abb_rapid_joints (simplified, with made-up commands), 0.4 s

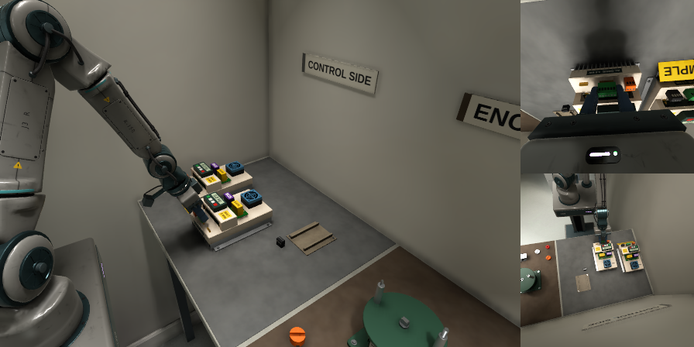R joints -56 31 -25 132 38 1 -5, 451 210 79, 37 2 -93, -6 100 0, 33. Torso joints 590. Camera 246 -512 670, 42 74 -53, 86 -50 -2
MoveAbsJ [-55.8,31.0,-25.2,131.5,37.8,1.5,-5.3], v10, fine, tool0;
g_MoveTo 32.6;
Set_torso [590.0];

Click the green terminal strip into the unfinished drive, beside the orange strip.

MoveAbsJ [-52.8,32.2,-21.7,131.4,37.8,-0.6,-5.4], v40, fine, tool0;
g_MoveTo 0.0;
